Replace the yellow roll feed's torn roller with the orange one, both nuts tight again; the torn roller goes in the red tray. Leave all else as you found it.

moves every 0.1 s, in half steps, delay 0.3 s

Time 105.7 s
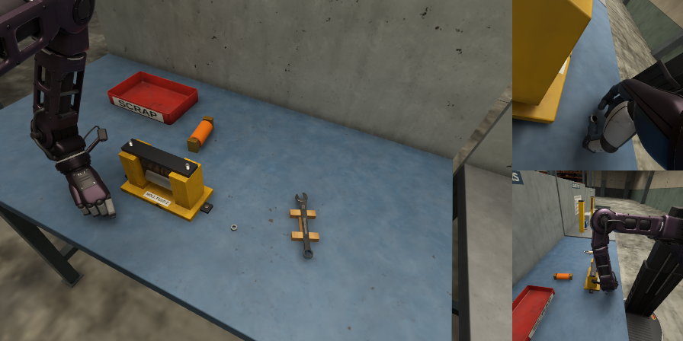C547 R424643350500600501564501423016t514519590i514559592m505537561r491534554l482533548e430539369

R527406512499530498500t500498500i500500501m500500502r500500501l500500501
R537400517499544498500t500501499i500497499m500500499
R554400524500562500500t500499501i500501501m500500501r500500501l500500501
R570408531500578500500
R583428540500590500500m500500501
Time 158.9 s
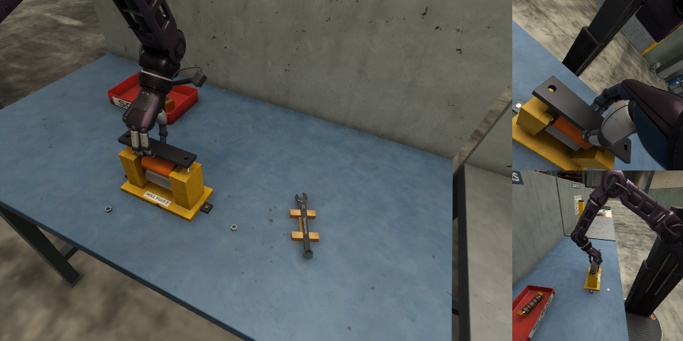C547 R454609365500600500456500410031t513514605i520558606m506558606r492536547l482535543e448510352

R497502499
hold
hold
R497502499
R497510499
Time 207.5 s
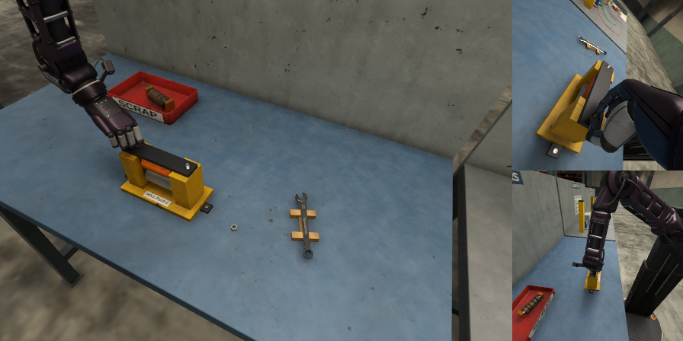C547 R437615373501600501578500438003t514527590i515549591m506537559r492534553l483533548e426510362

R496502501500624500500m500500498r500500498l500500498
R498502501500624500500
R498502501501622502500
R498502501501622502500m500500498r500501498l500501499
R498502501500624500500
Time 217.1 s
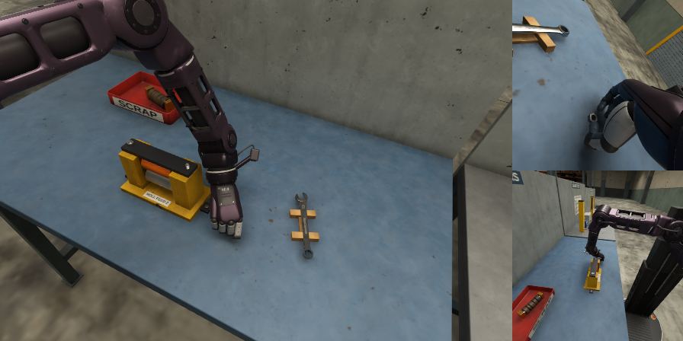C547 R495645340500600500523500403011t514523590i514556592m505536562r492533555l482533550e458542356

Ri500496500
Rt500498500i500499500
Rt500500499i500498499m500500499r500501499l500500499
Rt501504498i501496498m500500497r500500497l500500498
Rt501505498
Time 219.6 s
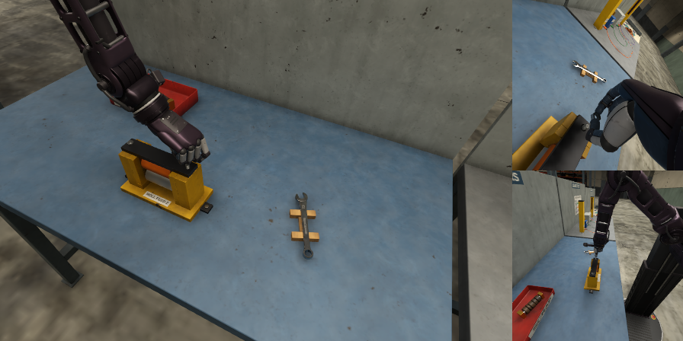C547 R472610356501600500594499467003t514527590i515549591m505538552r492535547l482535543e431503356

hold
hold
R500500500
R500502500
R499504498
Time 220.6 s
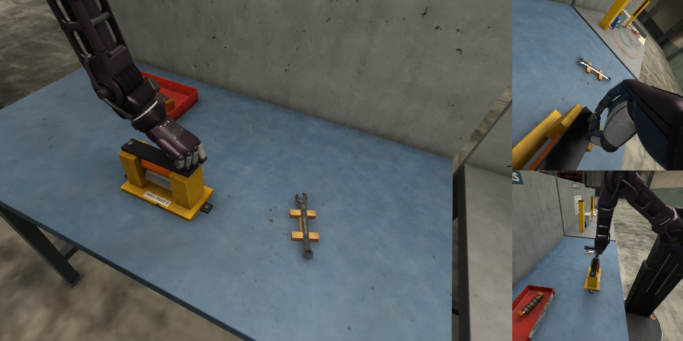C547 R471613357500600500594500467004t514527590i515549592m505538552r492535547l482535543e431505357

R495504497501612502500
R493506498501620502500
R494506500500622500500
R494504502500622500500
R496502501500622500500
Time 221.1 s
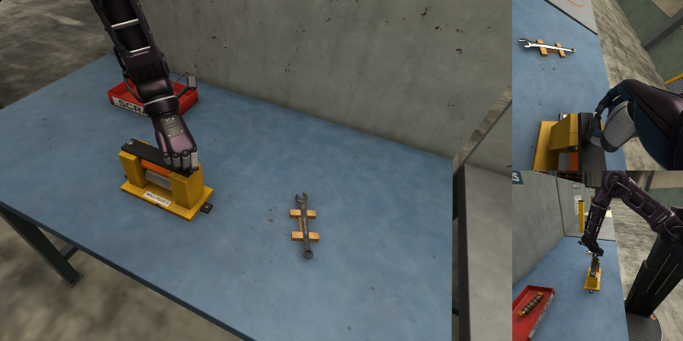C547 R471614357500600501544501410003t514527590i515549591m505538552r492535547l482535543e444508354

R496502501500622500500
R496500501500622500500
R497500503500620500500
R499500503503622501500
R501500502502620499500
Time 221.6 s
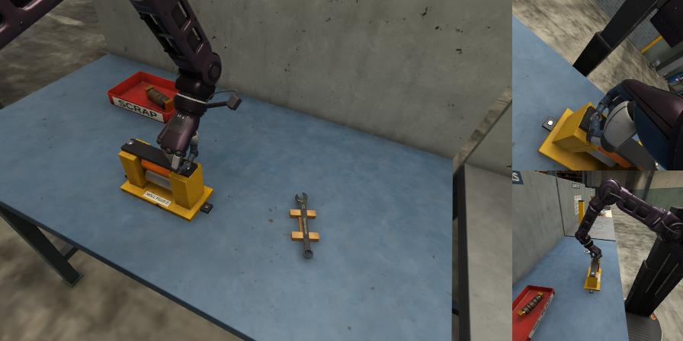C547 R470615357500600500445500416003t514527590i516548591m505538552r492535547l482535543e454516352

R501500502502622499500
R501500502500620500500e532480456
R500500500501620502500
R502500499503620501500
R502500499502612499500
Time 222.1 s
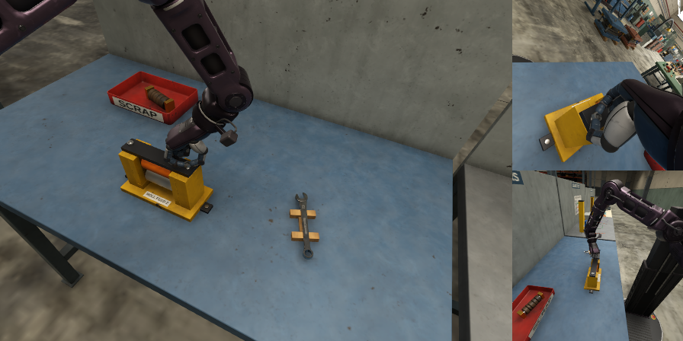C547 R471615358501600500400501504003t514527590i516548591m505538552r492535547l482535543e461516345

R499500498500570500500
R499500498
R500500500500504500500t503505498i501494497r500501500
hold
R497500499
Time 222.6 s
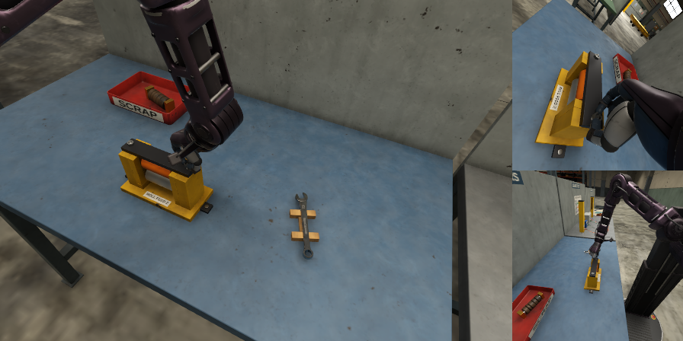C547 R471615358500600500435500576003t514528590i516548591m505538552r492535547l482535543e468509332

Rt500503499i500497499
R497500499499496498500t499500500i500501500r500499500
R498500501499468498500t499498500i500502500
R496500501500426500500t499497500i500502500
R494500502500394500500
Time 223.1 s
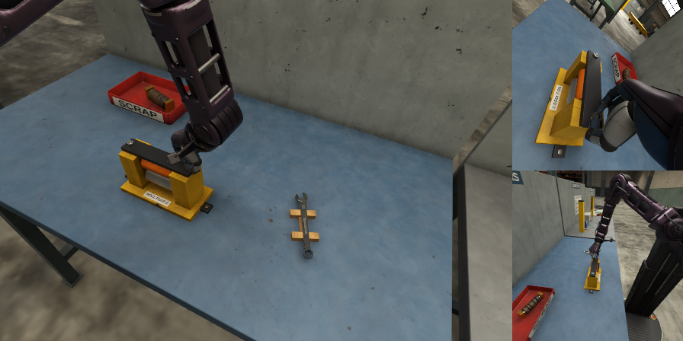C547 R471615358500600500435500576003t515528590i515549591m505538552r492536547l482535543e468509332

R494500500500382500500
R493500498500382500500
R492500496498382501500t500501500
R494500496497382499500
R494500496499380498500i499502500m500499504r500500502l500499503
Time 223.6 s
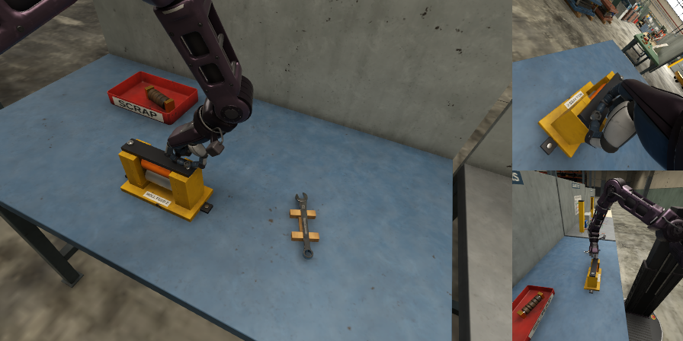C547 R471615358500600501401500515008t514525590i515552591m505538552r492535547l482535543e465514341

R495500497499382498500
R495500497499382498500i500502500m500499504
R496498495499382498500r500500502
R499498496499382498500t500500501
R499498496499382498500
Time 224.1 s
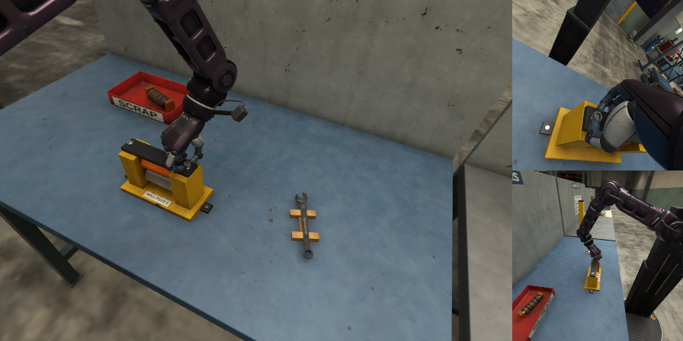C547 R470615358500600501434501424007t514525590i515553591m505537556r492535549l482534545e458517350

R499498496497380499500r500500501l501500501
R499498496499380498500
R501498497499382498500t501500499i500499500m500500503r500499503l501499502
R499498496500410500500i500495500m500500505r500499505l500499504
R497498499500454500500m500500505
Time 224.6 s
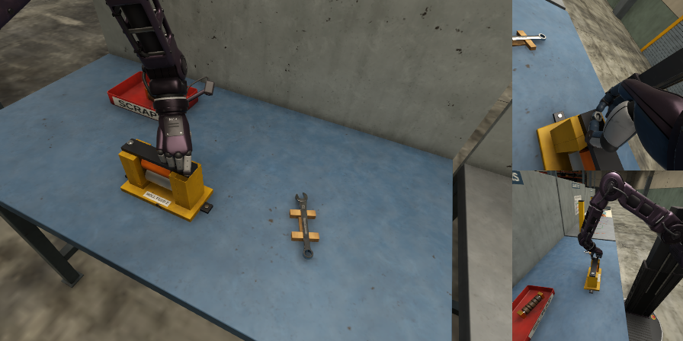C547 R471615357500600500529500404008t514525591i515554591m505537557r492535551l482534546e449512353

R497500499500488500500i500495500
R500500500500502500500t499500501i500499500
R498500501500530500500t500502500i501498499m500500499r500500499
R498498501500572500500t500505498i501496497m500500497r500500498l500500498
R496500499500604500500t500507497i501494496r500500497l501500498
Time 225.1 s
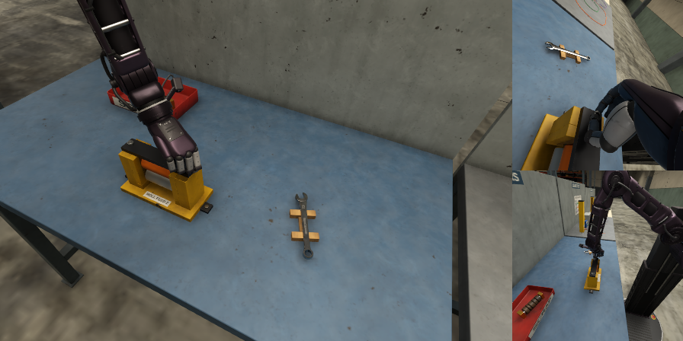C547 R471615356500600500572500430005t515525590i515550592m505537562r492533555l482533550e440508356

R496500499501616502500m500500497
R496500501500616500500t501506498i501494498m500500497r500500498l501500498
R494500502500616500500r500500498
R494500502500616500500m500500497r500500498l500500498
R497500503503616501500r500500498l500500498
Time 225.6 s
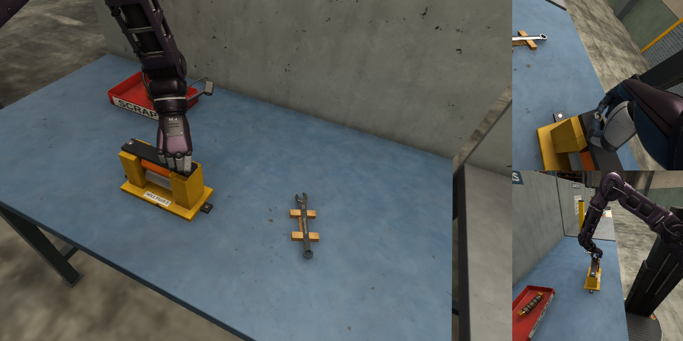C547 R471615357500600500511500401003t514527589i515548590m505537559r492533553l483533548e448512354

R499500503503616501500
R499500503502618499500m500500498r500500498l500500498
R499500503500616500500
R499500503501616502500
R501500502503614501500m500501498r500501499l500501499e531486460
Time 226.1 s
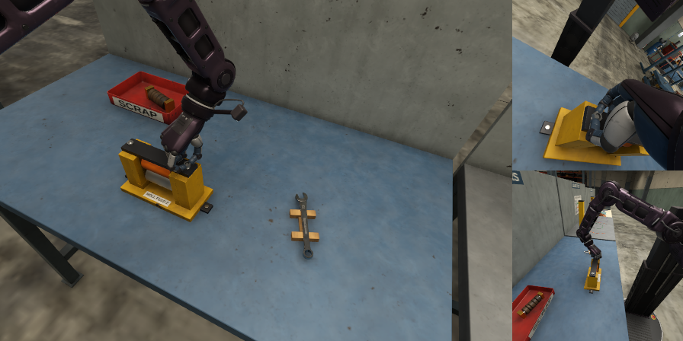C547 R470615358500600500423500436003t514527590i516548591m505537555r492533550l482533545e457517351

R500500500502616499500
R500498500500616500500
R500498500500616500500
R500500500500588500500t500503499i500497499
R499500498t500499500i500501500
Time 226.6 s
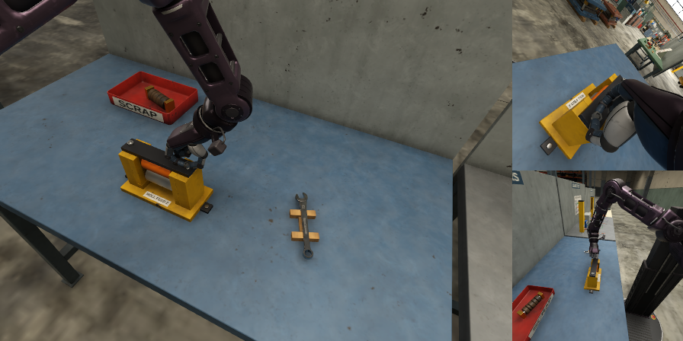C547 R471615358500600500404500530003t515527590i516548591m505538553r492534548l482534544e464515342

R498500501502480499500t500497500i500502500
R496500501502426499500t500497500i500502500
R494500502500392500500
R493500498497380499500t500501500
R493500498497380499500t500501500
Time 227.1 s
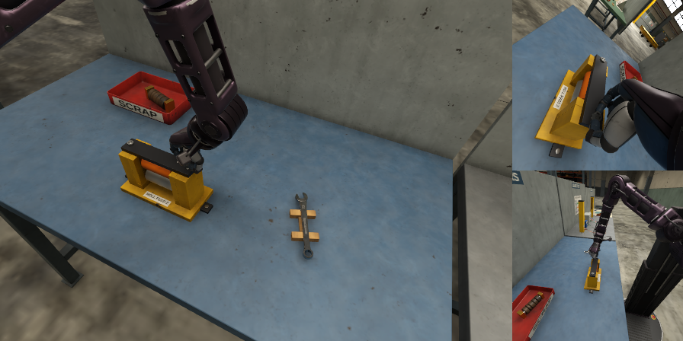C547 R471615358500600501421500562006t514526590i515550592m505538552r492534548l482534544e467511335

R494498496499380498500i500502500m500500501
R494498496500380500500
R497498497500380500500
R497500497497380499500m500499502r500500502l500500501
R497500497499380498500m500499502
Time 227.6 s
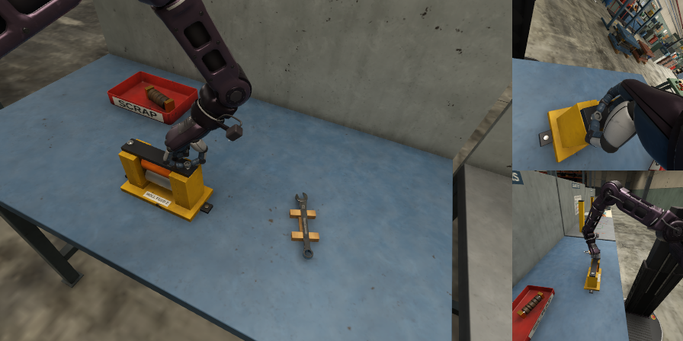C547 R471615358501600501406501467007t514525590i515552592m505538553r492534548l482534544e461517346

R496500495499380498500
R497498497499380498500l500500501
R499498496499380498500m500500503r500500502l500500501
R499498498499380498500l500500501
R501498496499380498500m500500504l500500501
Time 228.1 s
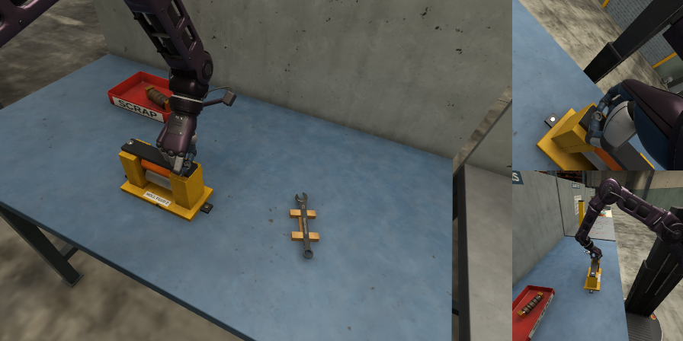C547 R470616357500600501480501402007t514525590i515553592m505537555r492534550l482534545e453515352

R501498497499380498500t500501501i499499500m500500505r499500504l501499504
R499498498500410500500t500500501i500495500l501499504
R495500497500456500500
R497500499500488500500i501495500r500500501
Rt500501499i500498499
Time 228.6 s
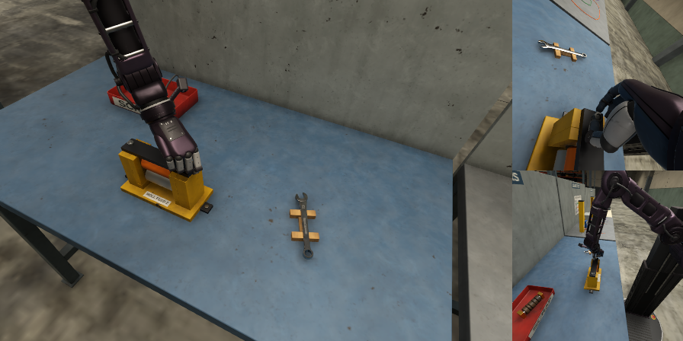C547 R471615357500600500573500431007t514525590i515553592m505536561r492534554l482533548e441509356

Rt501504498i501496497m500500499r500500498l500500499
R497498499t501507497i501494496m500500497l500500498
Rr500500497
R497498499500510500500t500506498i501494497m500500497l501500498
R497498499502550499500m500500497r500500498l501500498
